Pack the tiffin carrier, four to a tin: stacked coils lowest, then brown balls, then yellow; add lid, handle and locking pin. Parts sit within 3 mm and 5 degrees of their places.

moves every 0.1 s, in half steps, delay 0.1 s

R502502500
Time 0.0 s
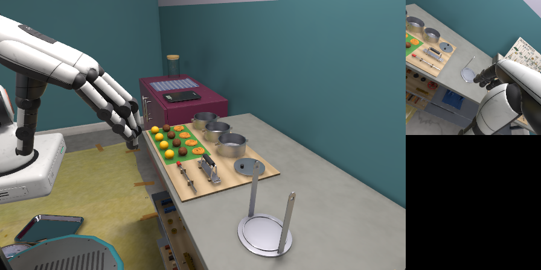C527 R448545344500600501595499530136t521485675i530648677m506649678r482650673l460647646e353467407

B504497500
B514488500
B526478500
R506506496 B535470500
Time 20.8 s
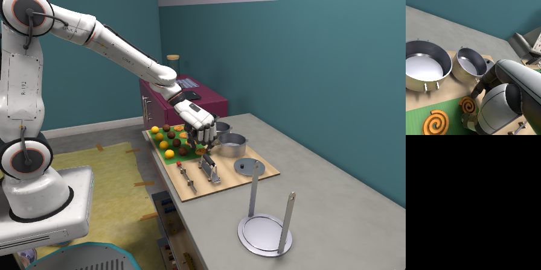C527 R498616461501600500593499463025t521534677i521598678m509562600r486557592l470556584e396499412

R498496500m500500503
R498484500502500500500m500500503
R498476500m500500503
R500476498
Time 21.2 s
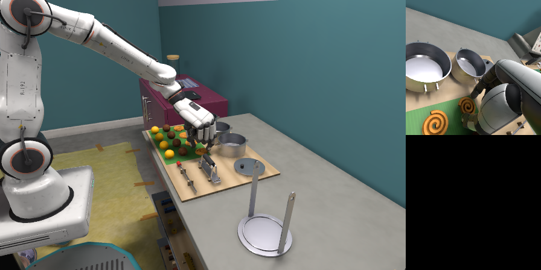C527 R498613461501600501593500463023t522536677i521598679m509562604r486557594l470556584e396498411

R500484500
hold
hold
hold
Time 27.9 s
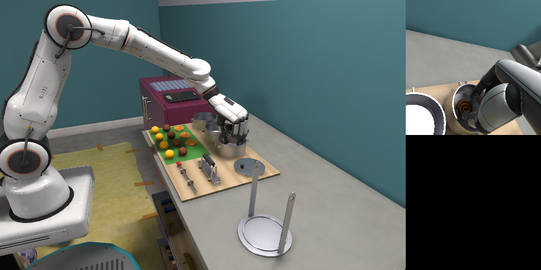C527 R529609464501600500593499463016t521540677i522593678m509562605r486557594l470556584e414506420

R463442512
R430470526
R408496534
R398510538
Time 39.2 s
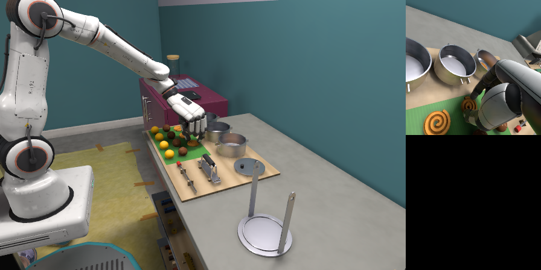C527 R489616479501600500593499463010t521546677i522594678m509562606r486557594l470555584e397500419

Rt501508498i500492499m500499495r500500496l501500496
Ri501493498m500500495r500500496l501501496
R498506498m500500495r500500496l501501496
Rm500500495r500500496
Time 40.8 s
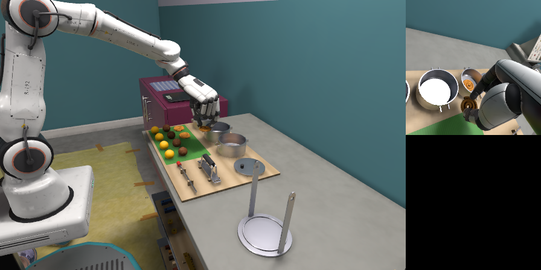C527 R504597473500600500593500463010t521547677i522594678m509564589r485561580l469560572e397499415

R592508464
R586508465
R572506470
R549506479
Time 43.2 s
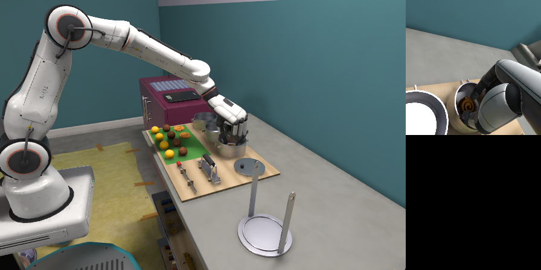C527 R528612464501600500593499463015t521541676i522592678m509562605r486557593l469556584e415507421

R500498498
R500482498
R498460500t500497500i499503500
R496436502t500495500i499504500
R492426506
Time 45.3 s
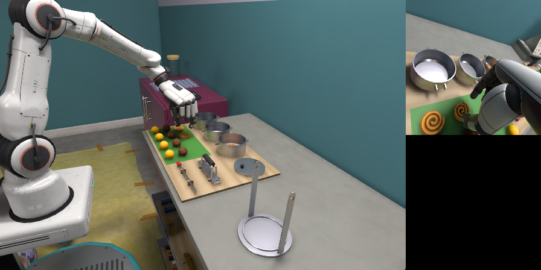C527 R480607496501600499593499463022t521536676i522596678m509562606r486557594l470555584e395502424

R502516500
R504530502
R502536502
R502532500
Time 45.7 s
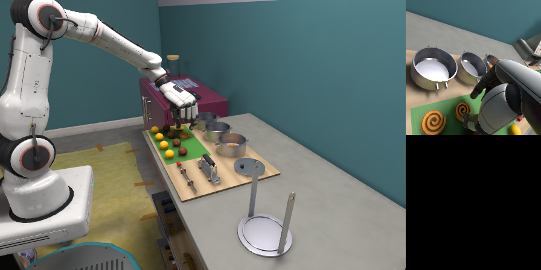C527 R480610496501600499593499463022t521536676i522596678m509562606r486557594l470555584e396502425

R500528500
R500522500
R498510500
R500504500500500500500
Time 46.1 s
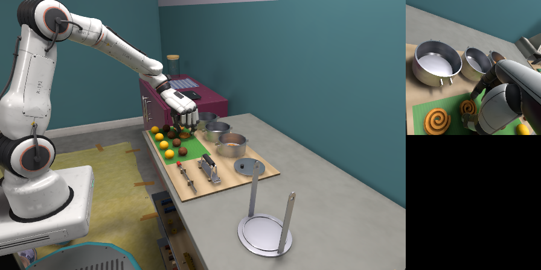C527 R480616496501600499593499463022t521536676i522596678m509562606r486557594l470555584e398503428

Rt501503500i500497500
Rt501505500i500495500
hold
Rt500505500i500495500
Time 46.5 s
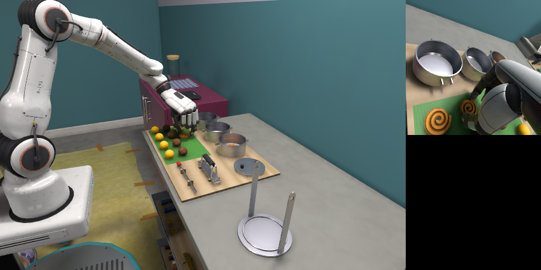C527 R480616497500600499593499463020t521537677i522594678m509562606r486557594l470555584e398504428

R498504498t500505500i500494500
Rt500505500i500494500
Rt500505500i500494500
Rt500505500i500498500
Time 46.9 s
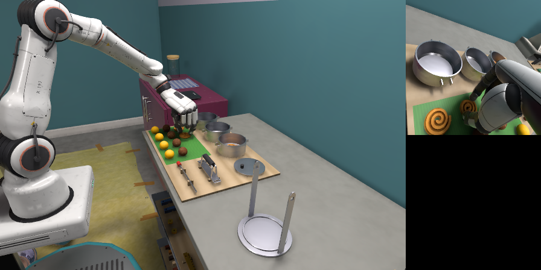C527 R480616497501600499593499463013t521542677i522589679m509562606r486557594l470555584e398503428

Rt501503499i501495498m500500499r500500499
Rt501507498i502491497m500500496r500501496l500501497
Rt501508497i502490497m500499495r500500496l501501496
Rt501508498m500500495r500500496
Rm500500495r500500496l501501496
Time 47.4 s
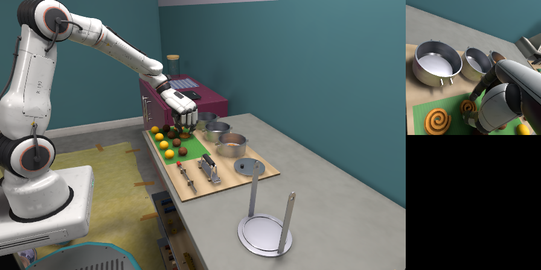C527 R480616497501600499593499463013t521542677i522589679m509562602r486557591l470556582e398503428

Rm500500496r500500496
Rm500500496r500501496l501501497
R500502498m500500496r500501496l500501497
R500486498m500500496r500501496l500501497
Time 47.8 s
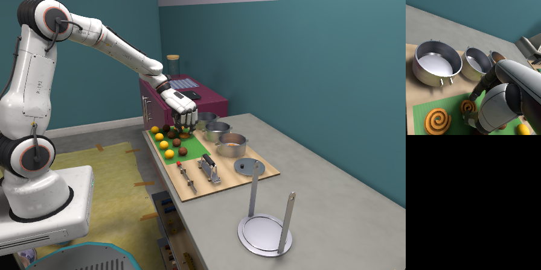C527 R480616497501600499593499463012t521542677i522589679m509562597r486557586l470557578e398503428

R500466500m500500496r500501496l500501497
R500438500t500507498i500492498m500500496l500501497
R504424496t500505499i500495499m500501498r499502499l500500499
R525428482t500504499m499500502r499501502l501499502
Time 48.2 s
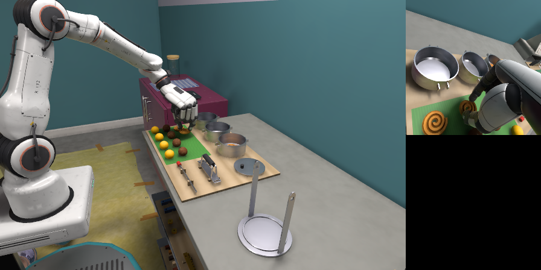C527 R481608497501600499593499463012t521542677i522587678m510563591r486559581l469559573e396502425

R550448463t501505499m499500504l501499503
R573474448t501506499i501494498
R584496439t501507499i501493498m500500501
R588508437t500506499i500494499
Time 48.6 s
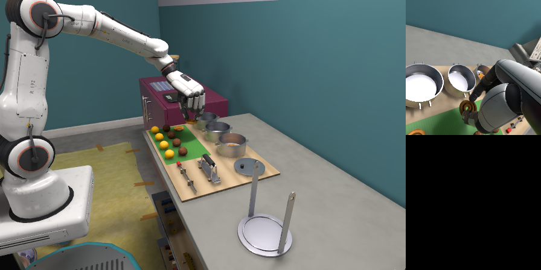C527 R490596490500600500593500463012t521542677i522587678m509563594r485559583l470558576e397501420

R590508435i501493498m500500499r500500499l500500499
R588506437t500507498i501492498m500501498r500501498
R588506437t500508498m500501497r500501497l500501498
R584508441i501492498
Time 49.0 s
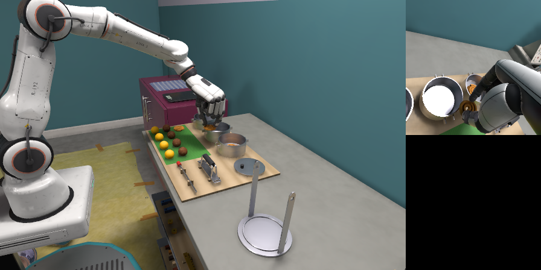C527 R510597477499600500593500463012t521541677i522587678m509563593r486560583l469558575e403502419

R575506447m500500498r500501498l500501498
R559506458r500501498
R538504472
R517502487
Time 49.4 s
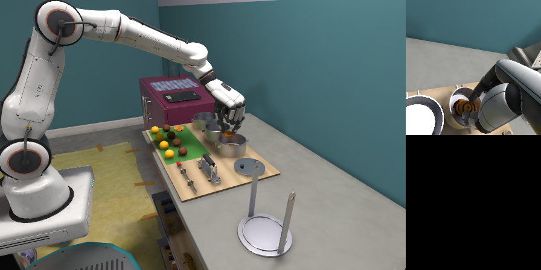C527 R526599466499600500593501463012t521542677i522587678m509563590r486561580l468559573e411505419

hold
R500502500t501506498i501494498
Rt500504499i500496499m500500502r500499502l501499502
Rm500499504r500499504l501499504
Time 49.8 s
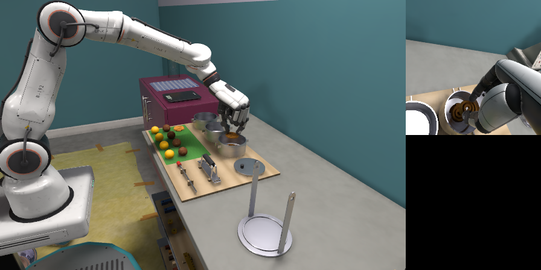C527 R529599464500600500593499463012t521542677i522587678m509563590r486561580l468559572e412505418

Rm500499505r500499504l501499504
R498510500r500499503l501499503
R498524500
R498538500
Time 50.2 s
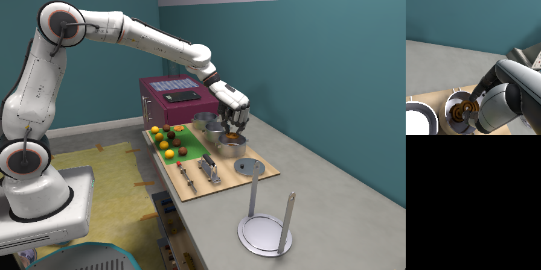C527 R529599464501600500593499463012t521542677i522587679m509562595r486559584l469558577e412505419

R498540498
R498536498500500498500
R498528498
R498520500i501496499m500500502r500500502l501500501
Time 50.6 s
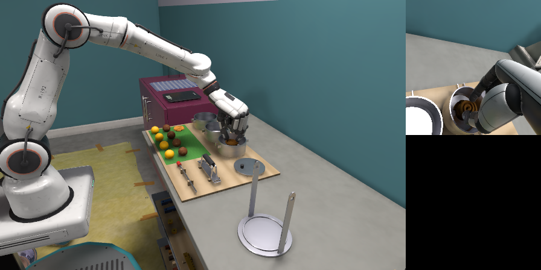C527 R529607464501600499593499463012t521542677i522587679m509562595r486559585l469557577e414506420

Rt500502499i500499499m500499504r500500503l500500502
Rt501500500i499503500m499500507l500499502
Rt500499500i499504500m499500507r500500503l500499502
Rm500501506r500500503l500500502
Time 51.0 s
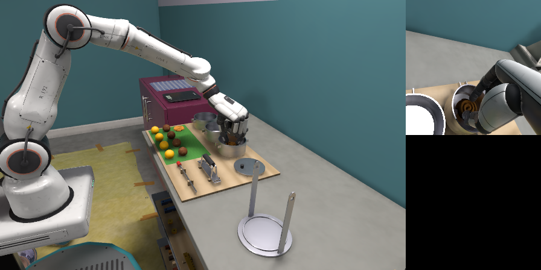C527 R529610464501600499593499463012t521542676i522589678m509561599r486559588l469557579e414507420

Rr500500503l501500502
Rm500500502r500500503l501500502
Rr500499502l501500502
Rr500499502l500500502
Rl500500502
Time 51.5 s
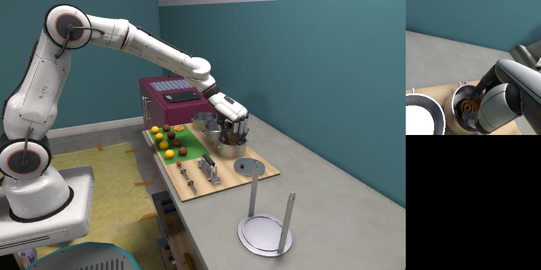C527 R529609464501600500593499463015t521541677i521592679m509562605r486558593l470556583e414507420

Ri500500499m499500500r500499501l500499502
R498492500
R498476500i501500500
R498454500t500495500i500506500
R496436502i500506500l501500500
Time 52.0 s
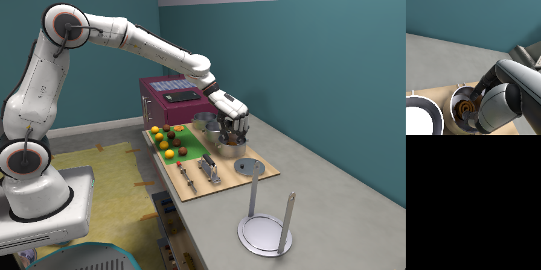C527 R528606464501600500593498463015t521541677i522591678m508562606r486557594l469555585e414506420

R479440517m499500500
R451468541
R430496560
R424506567
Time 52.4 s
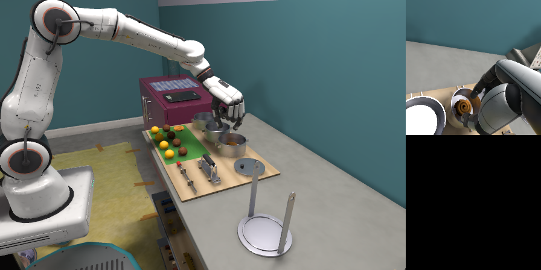C527 R522596470502600500593498463022t521536677i523597678m508562606r486557594l470555585e409504418

R422508569i501500500m499500500
R424510567
R422510567
R422510567
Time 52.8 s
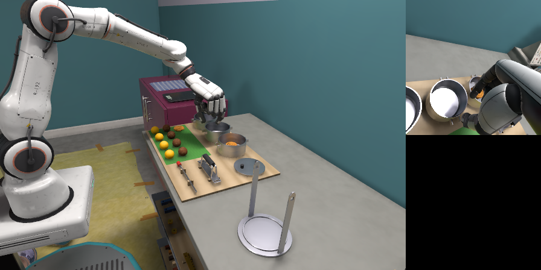C527 R505597484502600499593498463022t521536677i524596678m507562606r486557594l470555585e403503421

R422510567
R422512567
R424510567
R424510569i500501500
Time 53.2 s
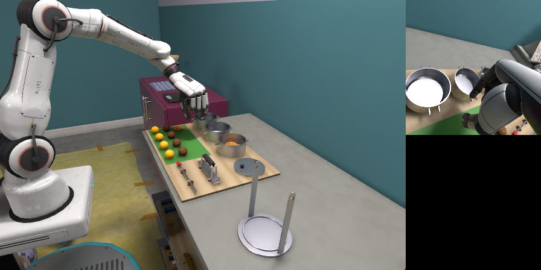C527 R488599499502600499593498463022t521536677i524596678m507562606r486557594l470555585e399503426

R428516564
R435526554
R454532539i501500500
R477534521
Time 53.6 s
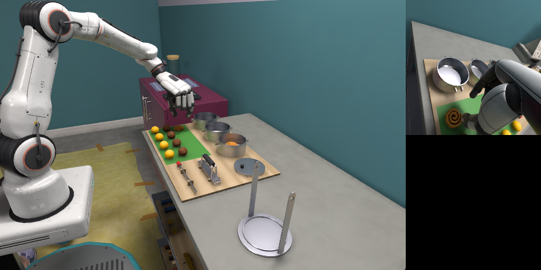C527 R474602512502600499593498463022t521536677i524597678m507562606r486557594l470555585e396505432

R494528506
R498516500
hold
hold
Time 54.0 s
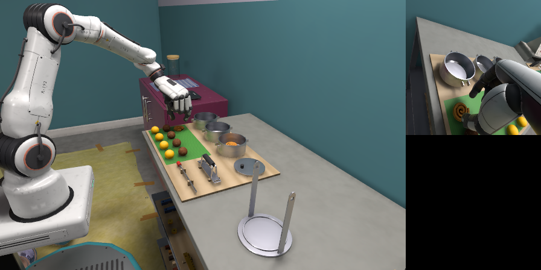C527 R472607513501600499593498463022t521536677i525597678m507562606r486557594l470555585e396506435

Ri499500500
R500508500
R502522500
R504532500
R504534500
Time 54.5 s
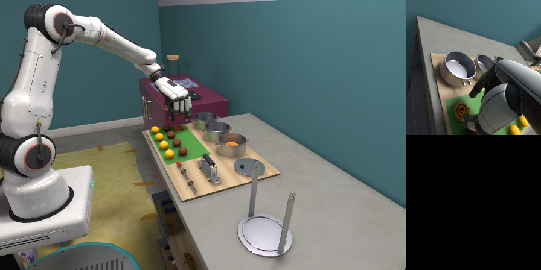C527 R472609514501600499593499463022t521536677i525597678m507562606r486557594l470555585e397507436

R502530500
R500524500
R498516500m501500500
R498508498
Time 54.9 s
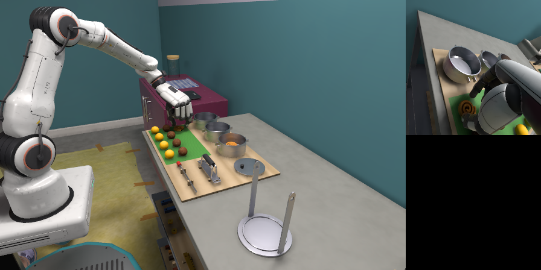C527 R473615514501600499593499463022t521536677i525597678m507562606r486557594l470555585e398508438

hold
Ri499500500
Rt500504500i498498500
Ri498498500
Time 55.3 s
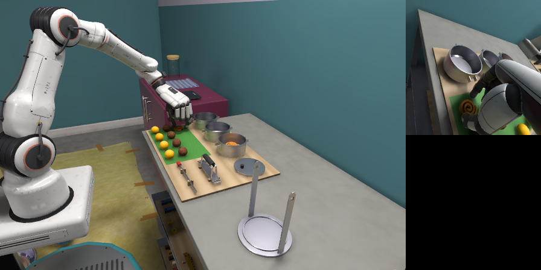C527 R473616514501600499593499463022t521536676i524597678m508562606r486557594l470555585e398508438

Rt500504500i498497500
R500504500500500500500t500504500i499497500
Rt500504500i499496500m501500500
Rt500504500i499495500
Rt500505500i499495500
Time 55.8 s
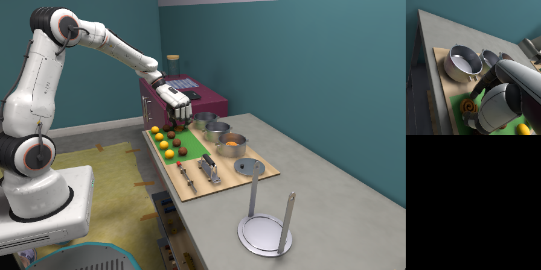C527 R473616514501600499593499463017t521540677i522595678m508562605r486557594l470555585e398508438

R500504498t501505500i500494500
Rt501505500i501494500
Rt500505499i500499499
Rt500503499i500495499
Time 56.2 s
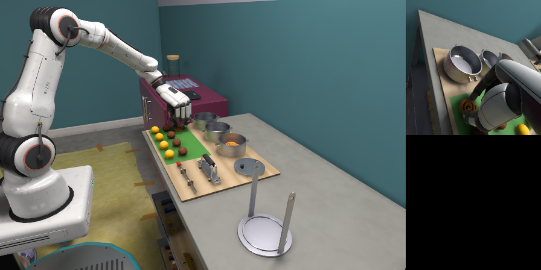C527 R473615514501600499593499463011t521544677i522591679m509562605r486557594l470555585e398508438

Rt501506498i501491498m500500498r500500498l500501498
Rt501508498i501489498m500499495r500500496l501500496
Rr500500496l501501496
Rm500500495r500500496l501501496
Rm500500495r500500496l501501496
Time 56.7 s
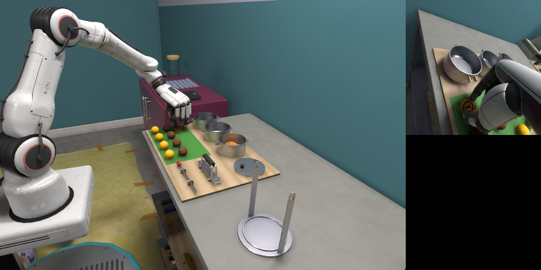C527 R473615514501600499593499463011t521543677i521590679m509561602r486557590l470556581e398508438

Rr500500496
Rm500500496r500501496l500501497
Rm500500496r499501496l500500497
R498496498m500500496r499501496l500501497
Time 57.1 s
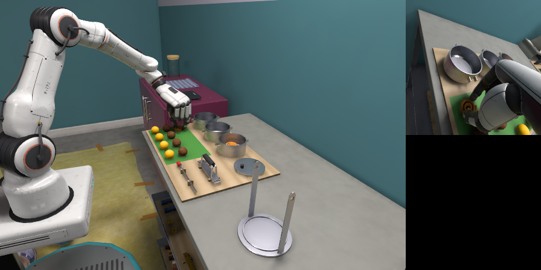C527 R473616514501600499593499463010t521544677i521590679m509561596r487557585l470557577e398508438

R498480498m500500496r499501497l500501497
R500456500t501508498m500501497r500502498l500501498
R500432500t501505499i501495498m500502499r500502499l500501500
R509426491m500501502r500501502l501500502
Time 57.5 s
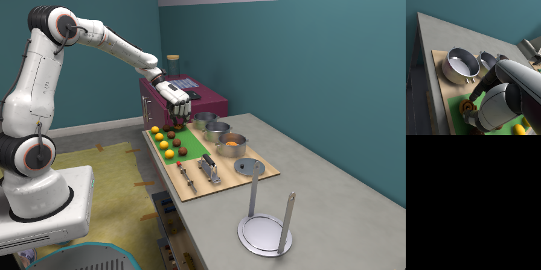C527 R473611514501600499593499463011t521544677i522589679m509562591r486559581l469558573e397507436

R526430476m500500504r500500503l501499503
R547454457i500494499
R564480442i500495499r500500502
R572500432i501494499l500500501
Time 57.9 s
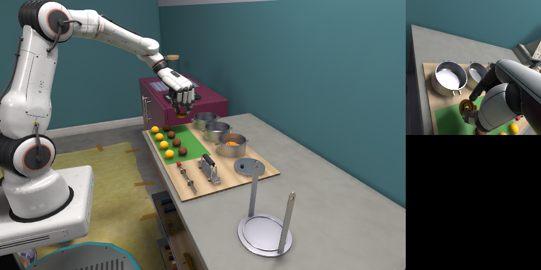C527 R478597509501600499593499463011t521543677i522589678m510563594r486559584l470558576e397504430

R577506429t500507498i501493498r499500500
R577504429m500500499r499500499l500500499
R575504428t500508498i501492498m500500498r500501498
R577504429t501509498i501491498m500501497r500501497l501501497
